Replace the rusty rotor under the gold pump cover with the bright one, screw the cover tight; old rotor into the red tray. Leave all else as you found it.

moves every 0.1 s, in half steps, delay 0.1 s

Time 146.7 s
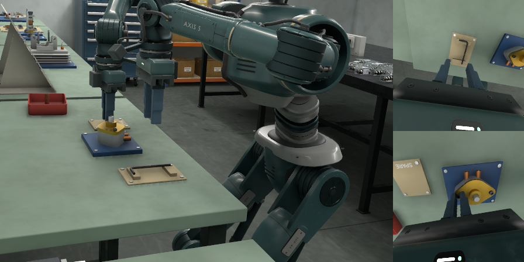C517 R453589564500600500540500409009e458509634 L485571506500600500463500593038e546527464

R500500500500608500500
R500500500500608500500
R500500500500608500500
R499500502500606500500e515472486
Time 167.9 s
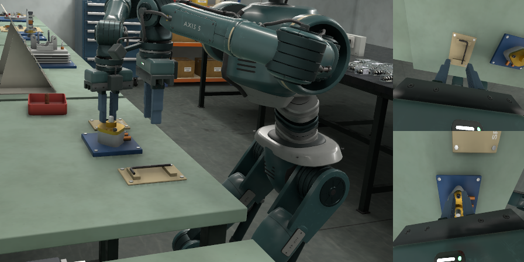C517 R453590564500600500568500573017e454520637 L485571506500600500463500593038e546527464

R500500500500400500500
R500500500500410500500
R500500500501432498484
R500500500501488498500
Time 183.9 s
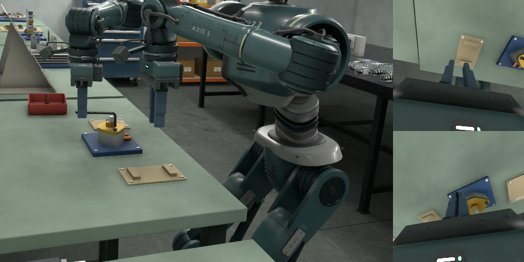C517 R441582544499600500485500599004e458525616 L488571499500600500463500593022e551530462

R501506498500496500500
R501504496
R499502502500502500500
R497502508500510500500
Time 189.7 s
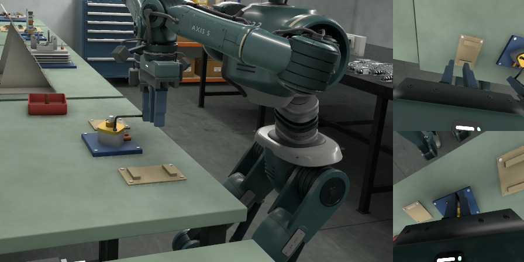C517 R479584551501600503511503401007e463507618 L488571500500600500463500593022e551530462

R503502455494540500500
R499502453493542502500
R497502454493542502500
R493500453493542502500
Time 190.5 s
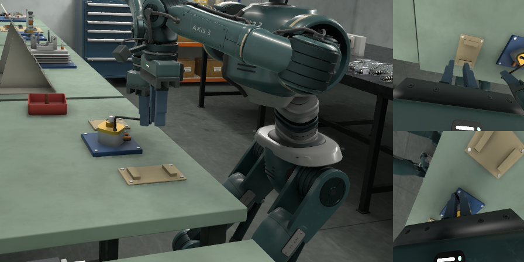C517 R479584541502600503461504408008e466507610 L488571500500600500463500593022e551530462

R491502476492506504500
hold
hold
R490500473493510502500
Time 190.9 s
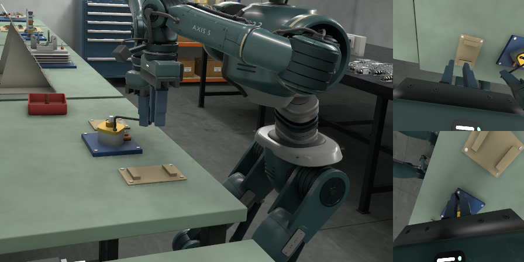C517 R479584541502600503460503408008e467507609 L488571500500600500463500593022e551530462

R488500468493518502500
R483502462492528504500
R480502461492534504500
R479502463492530504500
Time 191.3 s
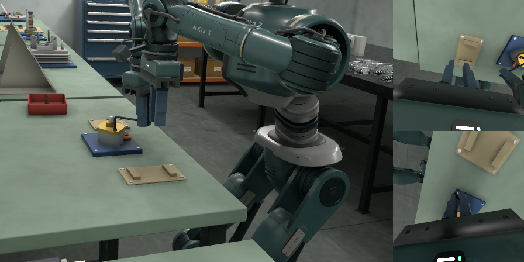C517 R478584539503600503446504416008e468507607 L488571500500600500463500593022e551530462

R481502468494524504500
R482502473
R485502476492508504500
hold
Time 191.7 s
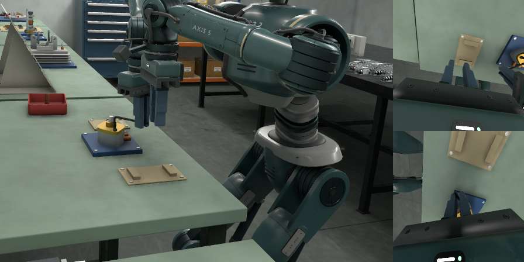C517 R477584537503600503439504421008e468507606 L488571500500600500463500593022e551530462

hold
R483502475492508504500
R482502473492514504500
R480502472494516504500
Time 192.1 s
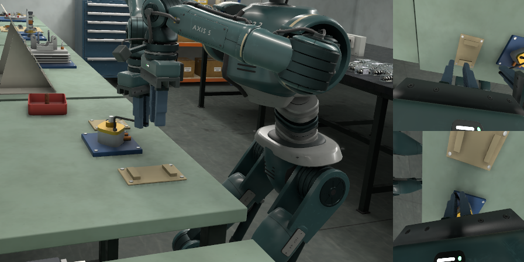C517 R477584537503600503437504423008e468507606 L488571500500600500463500593022e551530462

R480502472494514504500
R480502472492510506500
hold
hold
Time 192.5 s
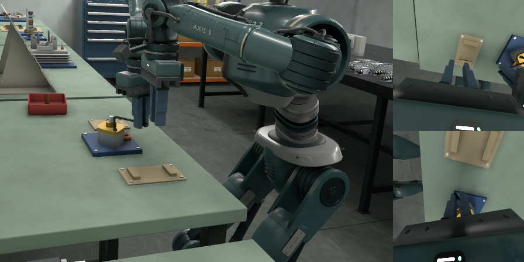C517 R476584537503600504432505426009e469508605 L489571500500600500463500593022e551530462

R483500475490500505500
R486500480490492505500
R490502486492484504500
R496502492494476504500
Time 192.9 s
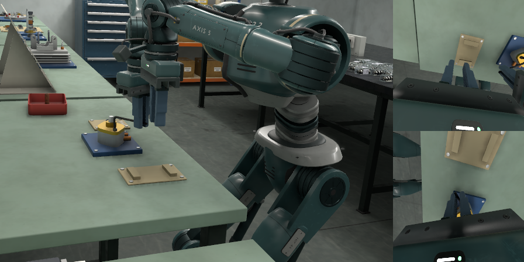C517 R476584536502600502438503421008e468507606 L488571500500600500463500593022e551530462

R500502500495472502500
R504500508496472501500
R505500510497478501500e497492509
R504502508499486502500
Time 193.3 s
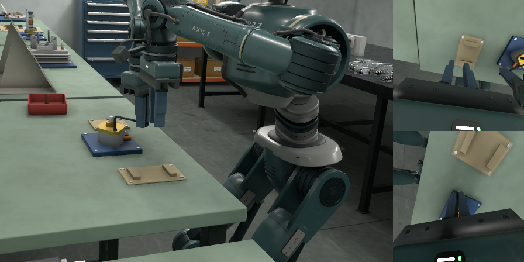C517 R477584538501600500456500410004e467507608 L488571499500600500463500593022e551530462

R501498504500492500500
R499496502
R500490500
R500486500
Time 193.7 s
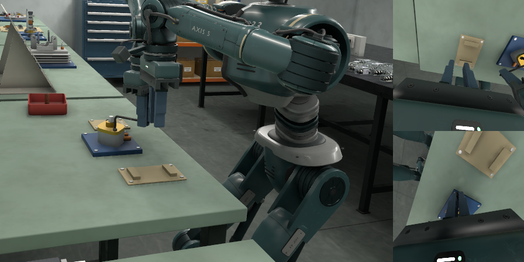C517 R477583538501600500459500409004e467506609 L488571499500600500463500593022e551530462

R500480500
R500476500
R496468501
R490464503500496500500
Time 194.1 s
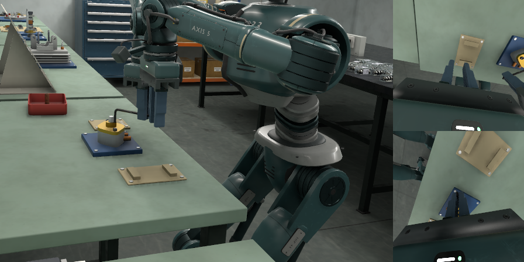C517 R477578539501600500459500409004e468504610 L488571499500600500463500593022e551530462

R485474507500474500500
R480490508500446500500
R478500509500420500500
R478500509499404502500
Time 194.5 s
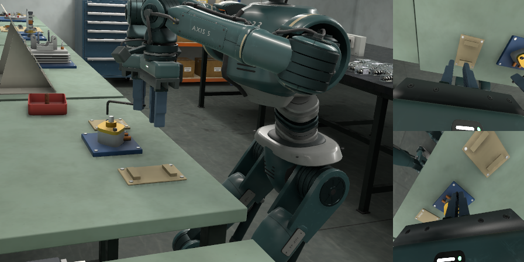C517 R474574540501600500486500401004e466504612 L488571499500600500463500593022e551530462

R475500510499396502500
R475500510500394500500
R471500511500392500500
R466500513499392502500
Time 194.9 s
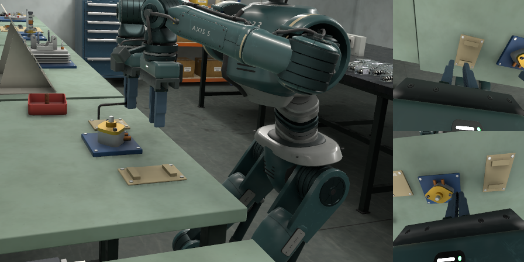C517 R468574542501600500559500419004e462509616 L488571499500600500463500593022e551530462

R466500513499392502500
R466500513500394500500
R466500513500392500500e490514516
R466500513499392502500
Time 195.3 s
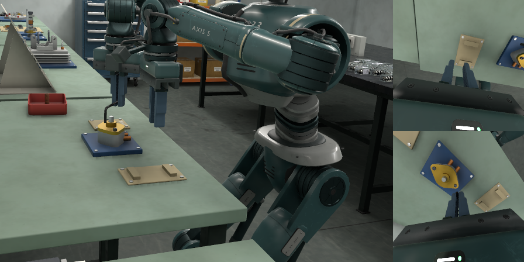C517 R460574546500600499600500497004e459515620 L488571499500600500463500593022e551530462

R466500513499392502500
R465500515502392501500
R465500515502394501500
R466500513500392500500
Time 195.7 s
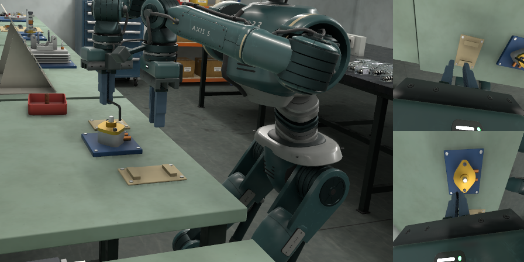C517 R453574548500600500579500562004e457518623 L488571499500600500463500593022e551530462

R466498512500392500500
R470500513500392500500
R471500511499392502500
R471500511501396503500
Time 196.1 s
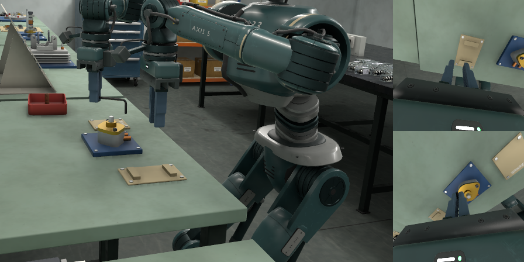C517 R446574551500600499510501600004e456521625 L488571499500600500463500593022e551530462

R473500512502410501500
R470500513500430500500
R466504513500462500500
R463510515
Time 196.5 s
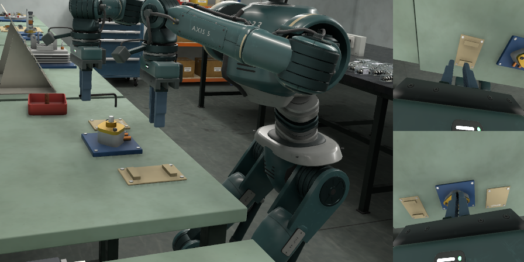C517 R440574554500600499452500588004e455524627 L488571499500600500463500593022e551530462

R475520510
R490526505e499506504
R498526499499498502500
R501518498
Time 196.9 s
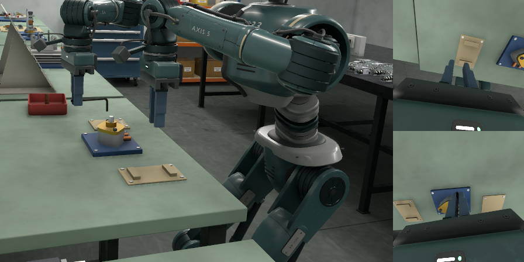C517 R435579556500600500450500587004e455525628 L488571499500600500463500593022e551530462

R502510501500500500500
hold
R500500500
hold
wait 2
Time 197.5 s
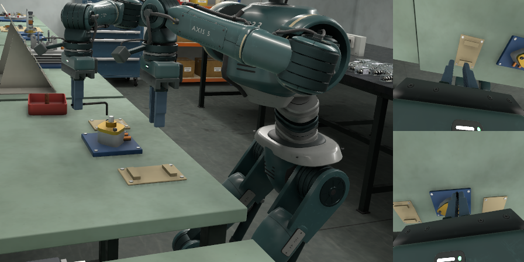C517 R435581556499600500450500587004e454526628 L488571499500600500463500593022e551530462

hold
R504502495500498500500
R505504491499498502500
R505504493499498502500
R504504495
R501506496500498500500
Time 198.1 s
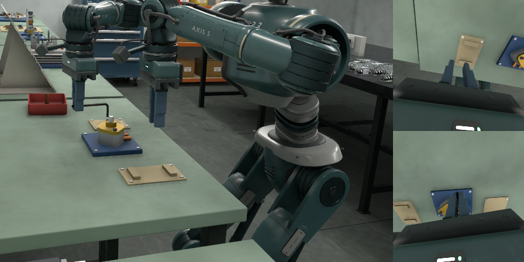C517 R436581554498600499449500586004e455526627 L488571499500600500463500593022e551530462

R500506500
R500506500
R500506500
R501506498500496500500
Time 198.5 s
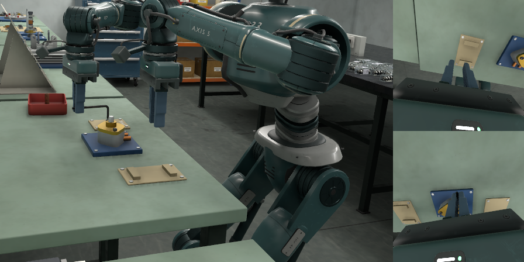C517 R437583554498600499448500585004e455527627 L488571499500600500463500593022e551530462

R501504496
R499502502500502500500
R496502505500510500500
R497504503500506500500
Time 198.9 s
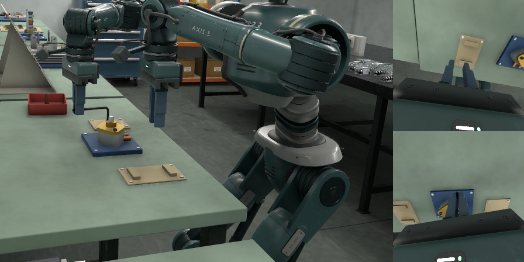C517 R437584554498600499448500585004e455528627 L488571499500600500463500593022e551530462

R501504498500498500500
hold
hold
hold
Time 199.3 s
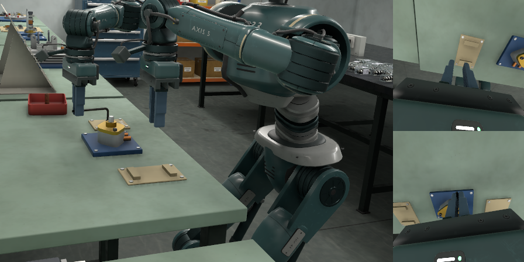C517 R436584554498600500448499586004e455528627 L488571499500600500463500593022e551530462

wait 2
R499500504498506499500
R495500509498516499500
R492500516500526500500
R491500520502534501500
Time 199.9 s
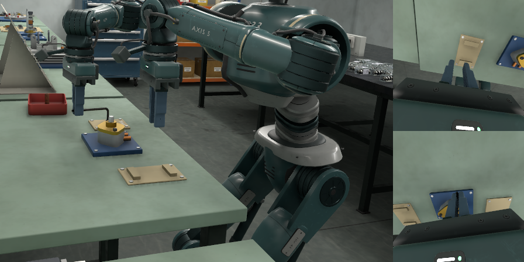C517 R436584555499600499453500588004e454528628 L488571499500600500463500593022e551530462

R491500525502538501500
R493500525500538500500
R493500525500538500500
R495500526500538500500
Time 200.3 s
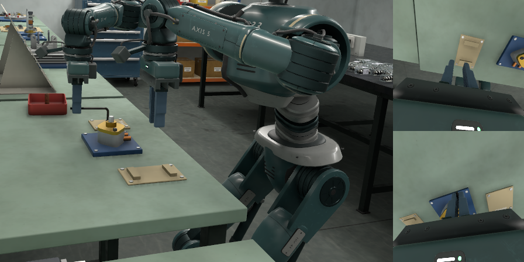C517 R434584560498600499481500598004e453527634 L488571499500600500463500593022e551530462

R497500527500540500500
R499500527502540501500
R502500526502540501500
R503500527500538500500
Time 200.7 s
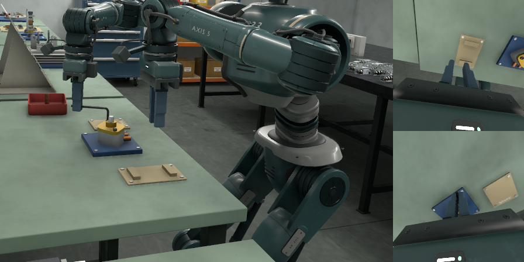C517 R434584565498600500506500600004e453527638 L488571499500600500463500593022e551530462

R505500527500538500500
R508500526503540499500
R508500526503540499500
R510500525500540500500e501492522
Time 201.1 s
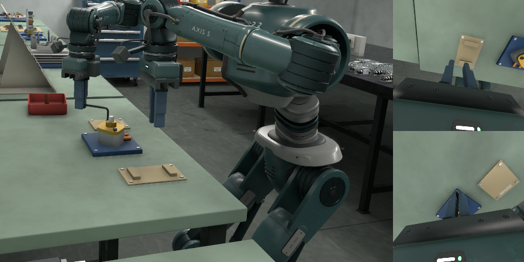C517 R435584571498600501537500593004e453527644 L488571499500600500463500593022e551530462

R512500525500540500500e502488520
R515500524501540498500
R516500522501540498500
R518500521503540499500
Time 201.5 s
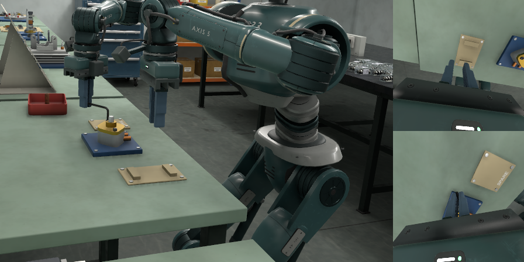C517 R437584575498600501559501581004e453525648 L488571499500600500463500593022e551530462

R520500522503540499500
R521500520500540500500
R523500519500540500500
R526500517501542498500
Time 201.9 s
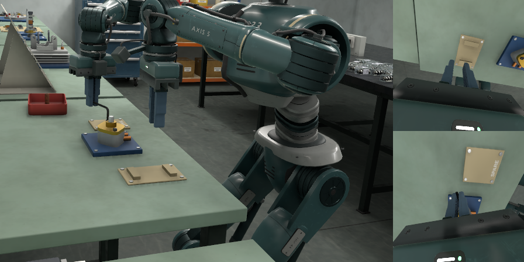C517 R441584579498600501581501558004e454524653 L488571499500600500463500593022e551530462

R526500516501542498500
R527500514501540498500
R528500512501540496500
R530500511501540496500
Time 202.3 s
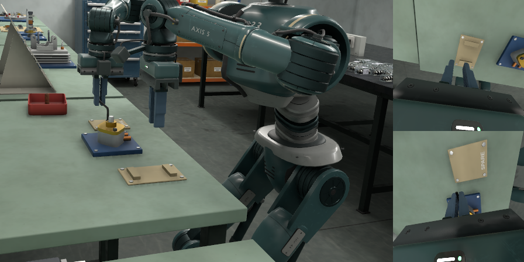C517 R446584582498600501594501533005e454524656 L488571499500600500463500593022e551530462

R532500507501540498500
R534500506501542498500
R535500504501542496500e503486499
R535500502501540496500e501490496
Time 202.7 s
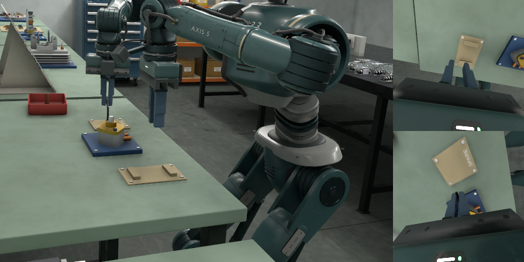C517 R451584583499600501600501504005e455522657 L488571499500600500463500593022e551530462

R537500498501540498500e500494494
R535500495501540498500
R536500494499540496500
R537500490499540496500
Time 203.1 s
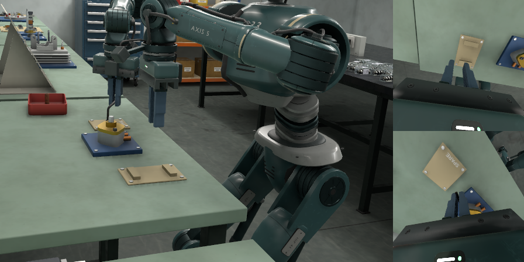C517 R456584583499600502597502476006e455521656 L488571500500600500463500593022e551530462

R538500488499540496500
R538500483499540496500
R536500481499540497500
R535500478497540497500
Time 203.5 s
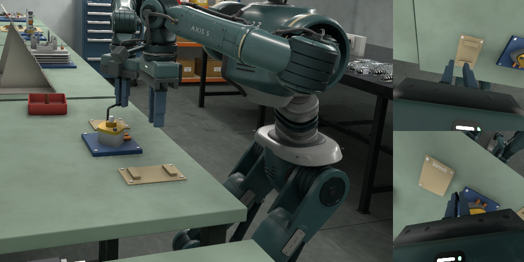C517 R460584582500600503588501452006e455520654 L488571500500600500463500593022e551530462

R536500476497540497500
R533500473497540497500
R532500469497540497500
R531500466497540497500e500488475
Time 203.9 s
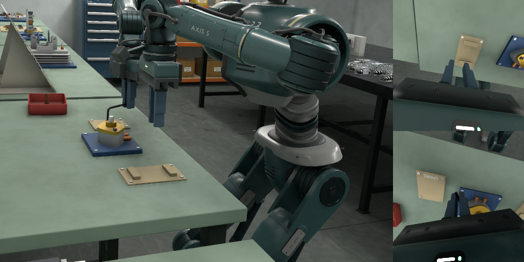C517 R465584579500600503568502427007e455519649 L488571500500600500463500593022e551530462

R527500465495540496500
R526500462495540496500
R522500461494540498500
R521500459494540498500
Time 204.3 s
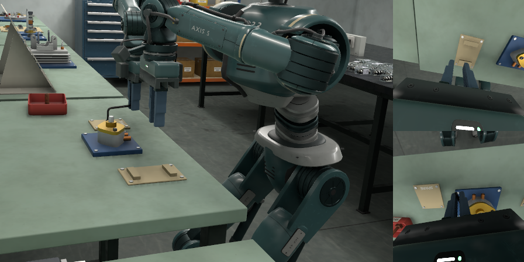C517 R469584576501600503548502412007e455517646 L488571500500600500463500593022e551530462

R518500455494540498500
R516500455494540498500
R512500453494540500500
R508500454494538500500
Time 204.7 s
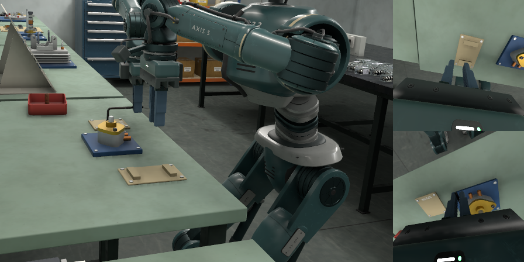C517 R471584571502600503521503402007e455516640 L488571500500600500463500593022e551530462

R504500457492532499500
R502500463492524499500
R500500468
hold
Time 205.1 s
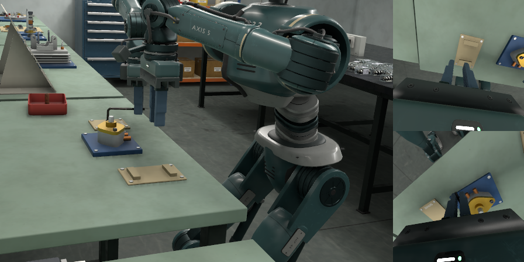C517 R472584567502600503500503400007e456516636 L488571500500600500463500593022e551530462

hold
hold
R499500472493510502500
R499500468493518502500
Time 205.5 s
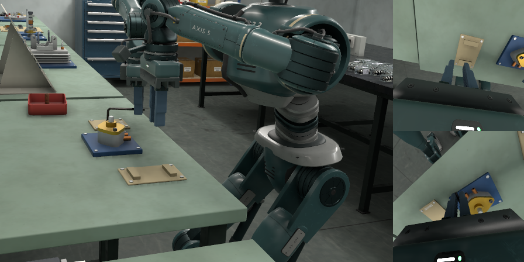C517 R472584566503600503498503400007e456516636 L488571500500600500463500593022e551530462

R497500461493526502500
R496500456493532502500
R494500458493530502500
R492500461491522501500
